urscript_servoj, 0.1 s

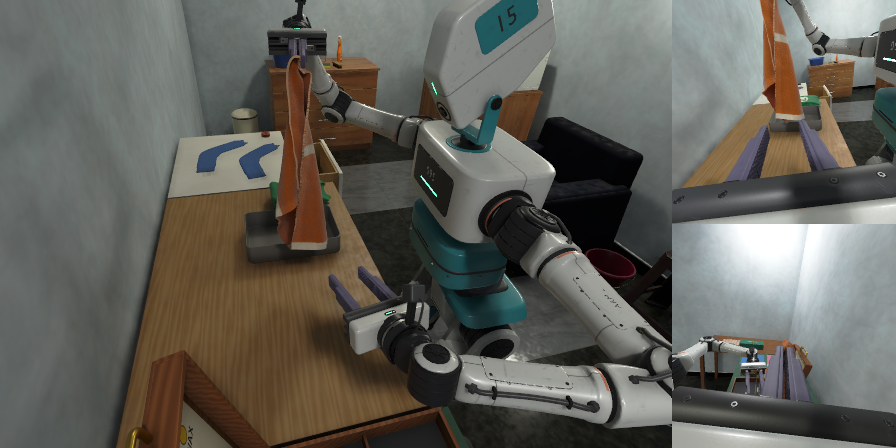R joints 96 40 -41 87 133 -64 -23, 448 -50 1431, 9 99 -7, 100 -9 0, 4. L joints 110 95 -111 113 164 -59 -84, 394 231 1102, 22 -95 -21, -97 -22 0, 50. Torso joints 346. Base. Camera 522 726 1592, -16 -80 -58, -98 18 2
servoj([1.6741, 0.7061, -0.7242, 1.5132, 2.3147, -1.1094, -0.3995]) # right
rq_move(247) # right
servoj([1.9151, 1.6519, -1.9378, 1.9656, 2.8658, -1.0369, -1.4588]) # left
rq_move(156) # left
set_torso([0.346])
set_base([0.000, 0.000, 0.0000])

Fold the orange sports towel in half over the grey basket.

servoj([1.6712, 0.6988, -0.7192, 1.5019, 2.3242, -1.1223, -0.4115]) # right
rq_move(249) # right
servoj([1.9153, 1.6424, -1.9354, 1.9627, 2.8618, -1.0367, -1.4524]) # left
set_base([0.000, 0.000, -0.0001])
